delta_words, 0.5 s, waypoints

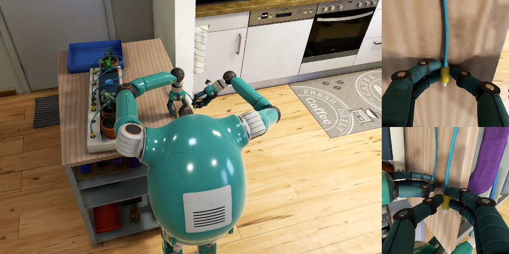R 51 1244 1452, -75 64 -16, 58 75 32, 5, tips 0 -11 144, 12 11 146, -12 12 147. L -47 1276 1421, -1 100 -6, 98 2 20, 13, tips 0 15 145, 12 -15 146, -12 -15 146. Base. Camera 1293, 2 70 71, 100 -2 0

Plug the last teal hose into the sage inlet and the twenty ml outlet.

R right 0 close 5t500531481i500476487m500474486 L down 2 tipaway 0 close 13t500481491i500515494m500515494 B500500500
